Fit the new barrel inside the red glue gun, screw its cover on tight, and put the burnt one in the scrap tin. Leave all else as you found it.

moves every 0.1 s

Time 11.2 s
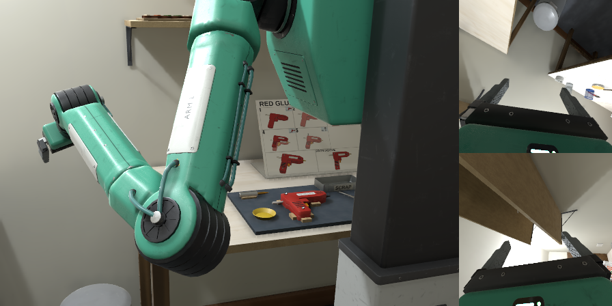C516 R564530599433455559449586507110e648585495 L412570493466558574421524444110e486565383

R558539490478512541500e509493464
R552550488476512538500e509492467
R545557485474513534500e509491470
R538560481473513530500e509491473
R530563477472512527500e510490476
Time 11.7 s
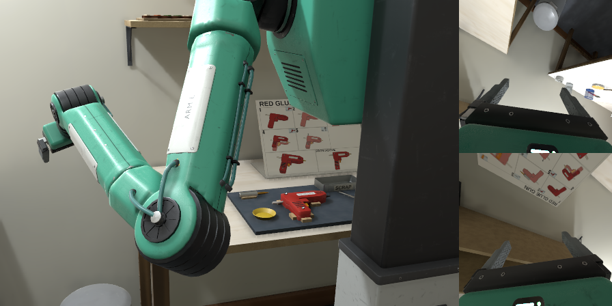C516 R589560607458500591425557466110e663581483 L412570493466558574421524444110e486565383

R521563472472510525500e510490478
R512560467472509522500e509490480
R504557462472508520500e509490481
R498551460473506519500e509489483
R493546458474505517500e509490485
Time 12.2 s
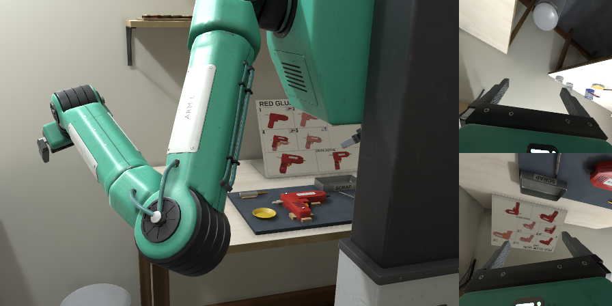C516 R603591593470555578418526450110e673575477 L412570493466558574421524444110e486565383

R490540458476503515500e509490486
R488534458478502513500e508491488
R488526461480502511500e507492490
R488520464482501510500e506493492
R489515470485500508500e506493494
